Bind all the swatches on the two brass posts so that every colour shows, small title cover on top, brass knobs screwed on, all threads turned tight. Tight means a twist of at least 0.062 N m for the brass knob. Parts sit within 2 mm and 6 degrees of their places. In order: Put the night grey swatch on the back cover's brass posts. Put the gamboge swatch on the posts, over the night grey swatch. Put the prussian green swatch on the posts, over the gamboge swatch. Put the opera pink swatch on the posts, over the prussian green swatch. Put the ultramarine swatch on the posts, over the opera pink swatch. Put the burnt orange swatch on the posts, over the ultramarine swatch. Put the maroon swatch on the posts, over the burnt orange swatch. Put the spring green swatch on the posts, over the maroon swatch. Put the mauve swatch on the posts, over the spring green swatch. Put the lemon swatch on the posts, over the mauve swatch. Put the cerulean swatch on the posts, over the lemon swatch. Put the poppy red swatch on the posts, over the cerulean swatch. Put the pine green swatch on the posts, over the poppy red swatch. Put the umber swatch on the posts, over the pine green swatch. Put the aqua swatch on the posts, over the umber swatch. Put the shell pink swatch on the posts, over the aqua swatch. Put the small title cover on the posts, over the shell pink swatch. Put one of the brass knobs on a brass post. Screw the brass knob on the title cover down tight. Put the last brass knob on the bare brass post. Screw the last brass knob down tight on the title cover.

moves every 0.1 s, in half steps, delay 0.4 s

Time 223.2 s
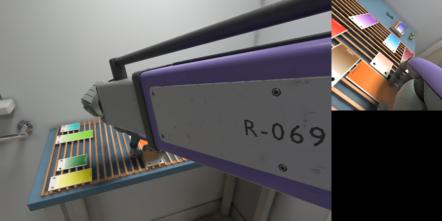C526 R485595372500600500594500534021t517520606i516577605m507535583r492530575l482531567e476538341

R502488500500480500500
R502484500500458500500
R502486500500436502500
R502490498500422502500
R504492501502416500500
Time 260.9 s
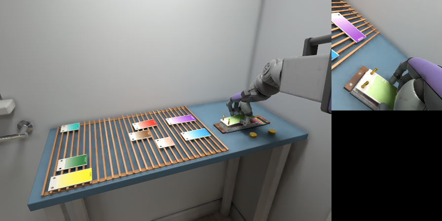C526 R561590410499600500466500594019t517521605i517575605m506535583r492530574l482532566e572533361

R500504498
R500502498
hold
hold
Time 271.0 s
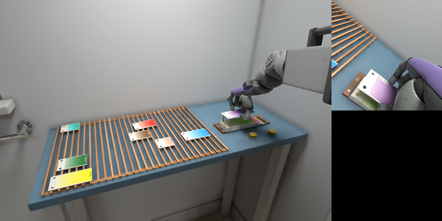C526 R560584410496600498467500594018t517521605i517575605m506535582r492531574l483531567e573528361

R502502498
hold
hold
hold
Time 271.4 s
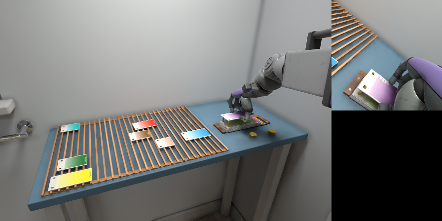C526 R560586410496600498467500594018t517521605i517575605m506535582r492531574l483531567e573530361

R500500500
R500502500
R500506498
R500508498
R500508498
R500508498
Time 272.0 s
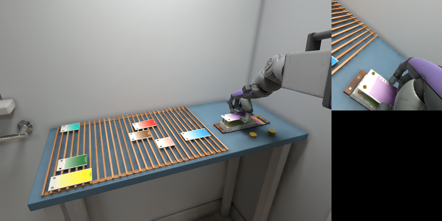C526 R560587410496600498467500594018t517521605i517575605m506535582r492531574l483531567e573531362

R500508498
R500510498
R500510500
R500508500
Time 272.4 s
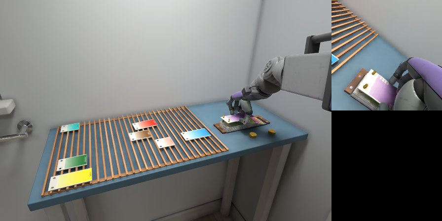C526 R560589410496600499467500594018t517521605i517575605m506535582r492531574l483531567e573532361

R500506500
R500506498
R500504498
hold
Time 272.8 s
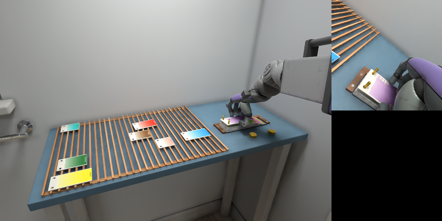C526 R560591410496600498467500595018t517521605i517575605m506535582r492531574l483531567e573534361

hold
hold
Rt500501500i500499500
Rt500499500i500501500r500500501l500500501
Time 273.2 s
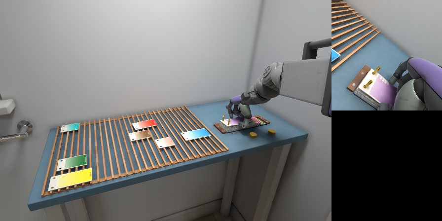C526 R560592410496600498467500594018t517521605i517575605m506535582r492531574l483531567e573535362

Rr500500501l500500501
Rt500499501i500501500r500500499l501500500
Rt500497501i500503500m500500501r499500500l500500501
Rt499496502m500501503r500500502l500501502
Rt499497501
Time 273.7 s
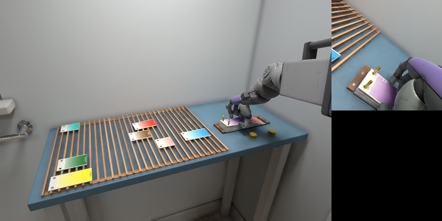C526 R560592410496600498467500594019t517521605i517576606m506535582r492531575l482531567e573535362

Rm500501503r500501502l500501502
Rm500501502l500501502
hold
hold
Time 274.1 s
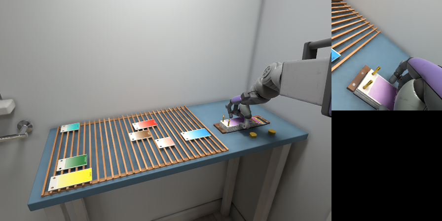C526 R560592410496600498467500594025t516517607i517579605m506536585r492531577l482532569e573535362

R500482498t500501500
R494464497
R470454483
R443456468
R415472453
R398486446
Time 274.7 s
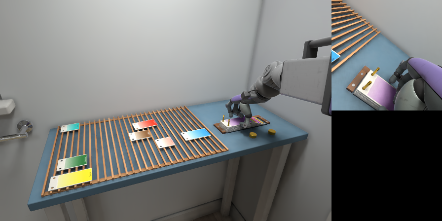C526 R560590410496600498467500594025t516517607i517579605m506536586r492532578l482532570e573534361

R390498441500500498500
R390498441
R390498441
R390498441
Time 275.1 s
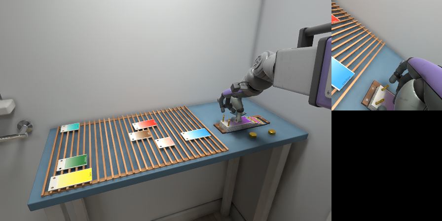C526 R548583404496600499467500595025t516518607i517579605m506536587r492532578l482532570e564528356

R390500441500498500500
R390500441
R390500441
R390498441500500500500
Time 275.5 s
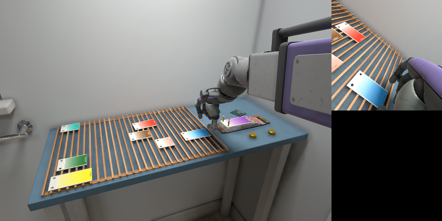C526 R526583392497600499468500595025t516518607i517579605m506536587r492532578l482532570e546527345

R390498443
R390498443
R390498441500500500500
R390498441
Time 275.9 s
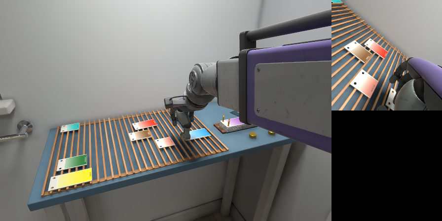C526 R502583380498600499467500594025t516518607i517579605m506536587r492532578l482532570e524527332

R392498441
R392500443
R390498441500498500500
R392498443
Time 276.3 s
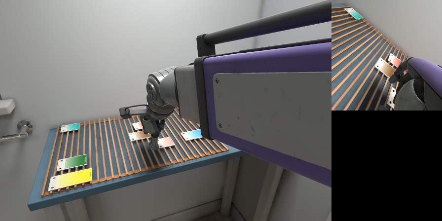C526 R483583370499600500467500595025t516518607i517579605m506536587r492532578l482532570e511527325

R392498441
R394502444500500500500
R403514447
R420526456
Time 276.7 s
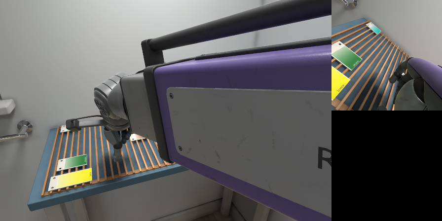C526 R461583358500600500467500594025t516518607i517579605m506536587r492532578l482532570e493527316

R452538474
R482538489
R498526498
hold
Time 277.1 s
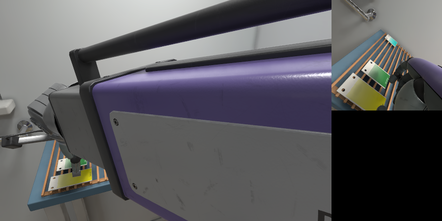C526 R439586347500600500467500594025t516518607i517579605m506536587r492532578l482532570e471529306

hold
hold
hold
hold
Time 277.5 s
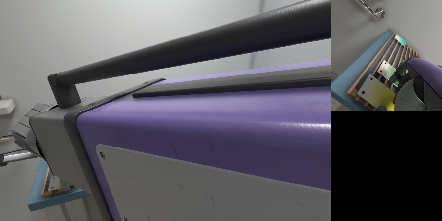C526 R437592345500600500467500594025t516518607i517579605m506536587r492532578l482532570e469534306

hold
R504498503
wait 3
R502506500
R502516500
R502520500
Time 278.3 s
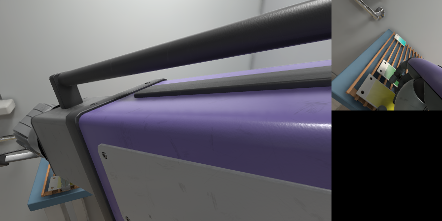C526 R437592346500600500467500594025t516518607i517579605m506536587r492532578l482532570e469534306

R502518500
R502512500
hold
hold
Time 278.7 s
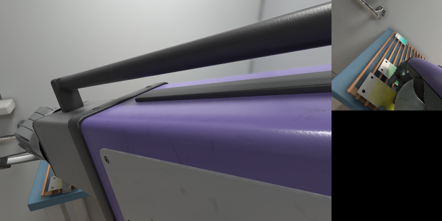C526 R437594346500600500467500594025t516518607i517579605m506536587r492532578l482532570e469536306

Rt501502500i500499500
Rt501504498i500496500
hold
Rt501504498i501495500
Rt500501500i500499499
Ri500499499m500499498r500499498l501500499
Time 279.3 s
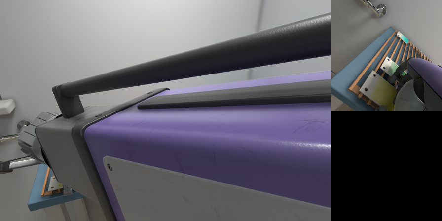C526 R437596346500600500467500594024t516518606i517578605m506536587r492532578l482532570e469538306

R502500498m500499497r500499497l501499498
Rt500502499i500498500m500499497r500499496
Rm500499498l501500498
hold
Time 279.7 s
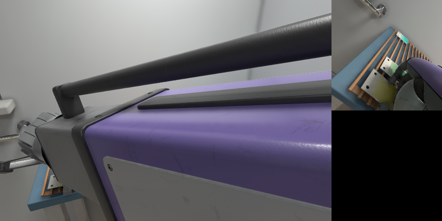C526 R437596346500600500467500594019t517521605i517576605m506536586r492532578l482533570e469538306

Rt500501500m500500499
Rm500500499
hold
R502496500
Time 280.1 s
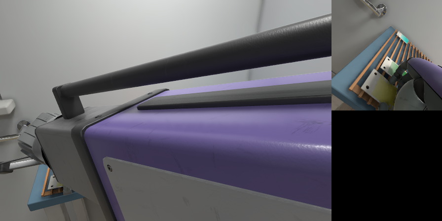C526 R437596346500600500467500594018t517522605i517576605m506535583r492531575l482532567e469538306

R502488500
R504472501
R517452507
R537432518
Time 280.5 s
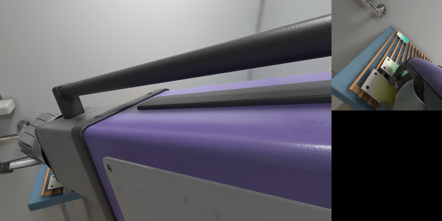C526 R437596346500600500467500594018t517521605i517575605m506535582r492531575l482532567e469538306

R562430531
R586442543
R601462551
R608476557
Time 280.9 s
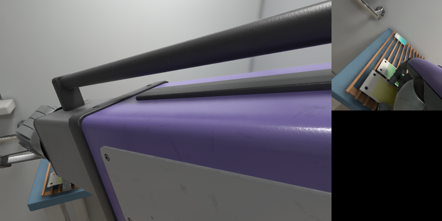C526 R439590347500600500467500594018t517521605i517575605m506535582r492531575l482532567e472531307

R610488555
R612494555
R612498557
R612498557
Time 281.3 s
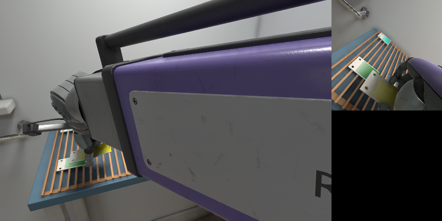C526 R453580354500600500467500594018t517521605i517575605m506535582r492531575l482532567e483524312

R610498555
R610498555
R610500555
R612498557
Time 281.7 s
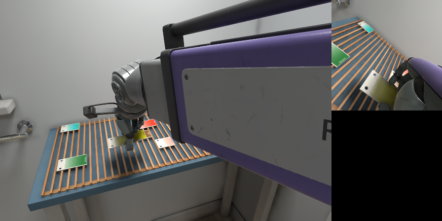C526 R477579367499600500467500594018t517521605i517575605m506535582r492531575l482532567e505523322

R612498557
R610498557
R610500555
R610498555
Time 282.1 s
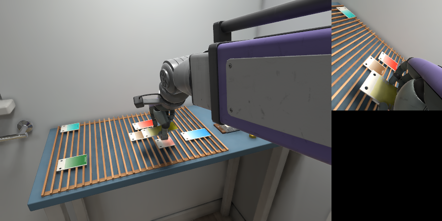C526 R495579376499600500467500594018t517521605i517575605m506535582r492531575l482532567e518523329

R612498555
R610498555
R610498557
R610498557
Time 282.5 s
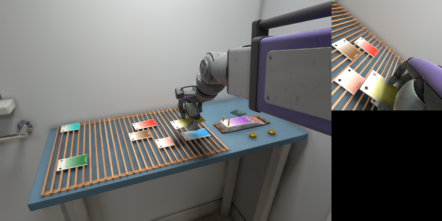C526 R519579389499600500467500594018t517521605i517575605m506535582r492531575l482532567e540523341

R608498555
R603498552
R584502543
R560508530
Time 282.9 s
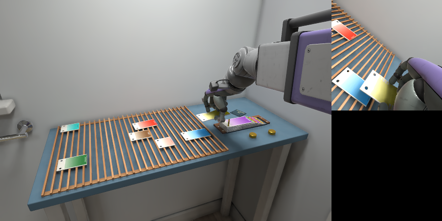C526 R538579398499600500467500594018t517521605i517575605m506535582r492531575l482532567e553523349

R534510516
hold
R504500501
R500498498
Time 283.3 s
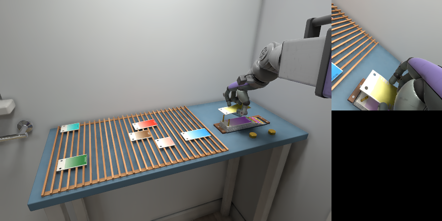C526 R559579410499600500467500594018t517521605i517575605m506535582r492531575l482532567e571524361

hold
hold
hold
R498498498
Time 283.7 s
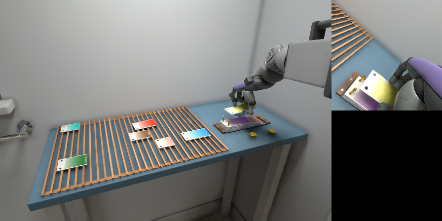C526 R562580411500600500467500594018t517521605i517575605m506535582r492531575l482532567e573525362

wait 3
R494506497500500502500
R491512494499500504500
R489516492497498506500
R491514494497498506500
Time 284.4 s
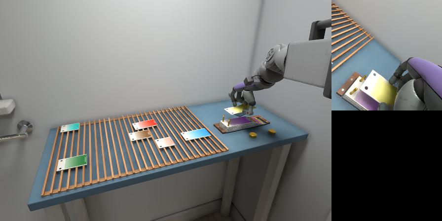C526 R562580411500600500467500594018t517521605i517575605m506535582r492531575l482532567e572525361

R495512495
R496510497
R498508498
R500508498
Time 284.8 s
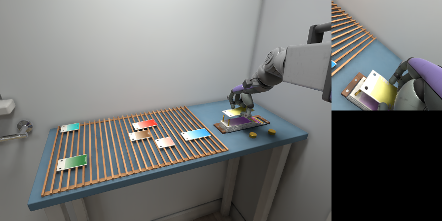C526 R560583410497600499466500594018t517521605i517575605m506535582r492531575l482532567e572527361

R502508498
R502508500
R500506500
hold
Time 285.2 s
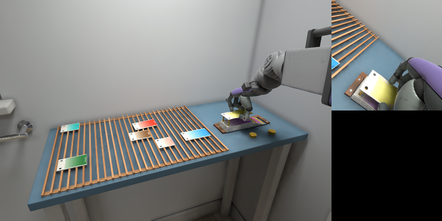C526 R559585410496600498466500594018t517521605i517575605m506535582r492531575l482532567e572529361

hold
hold
R500500498
R502504498
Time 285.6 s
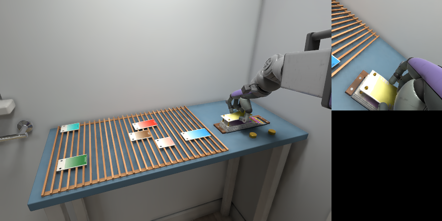C526 R559587410496600498466500594018t517521605i517575605m506535582r492531575l482532567e572530361

R502506498
R500508500
R500508500
R500510498
R500510498
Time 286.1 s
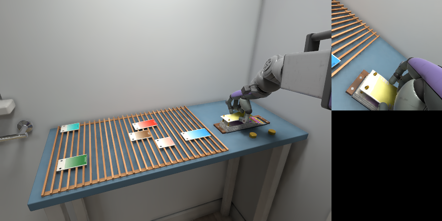C526 R560588410496600498466500594018t517521605i517575605m506535582r492531575l482532567e572531361

R500510498
R500508500
R500508498
hold
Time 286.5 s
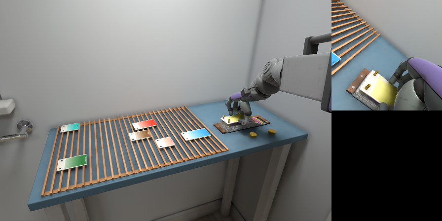C526 R560590410496600498466500594018t517521605i517575605m506535582r492531575l482532567e572533361

hold
hold
Rt500501500i500499500
Rt501500500i500500499r500500501
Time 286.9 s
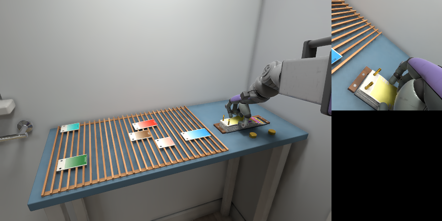C526 R559591410496600498466500594018t517521605i517575605m506535582r492531575l482532567e572535361

Rt500499500i500501500r500500501
Ri500501500r500500499
Rt500499501i500502501r500500499
Rt499496502i499503501m500501502r500500501l500500502
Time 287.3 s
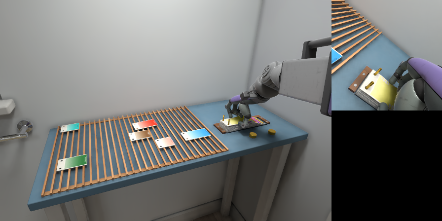C526 R559591410496600498466500594018t517521605i517575605m506535582r492531575l482532567e572535361

Ri500502500m500501503r500500502
Rm500501504l500500502
Rr499501501l500501502
Rl500501502
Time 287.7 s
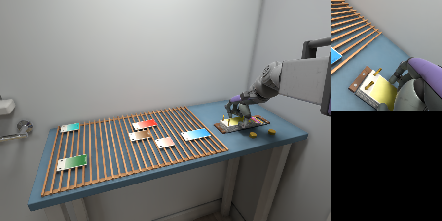C526 R559591410496600498466500594022t517519606i516578606m506535583r492531575l483532567e572535361

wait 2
R498484498l500500501
R490470496
R468460486
R443460476500502498500
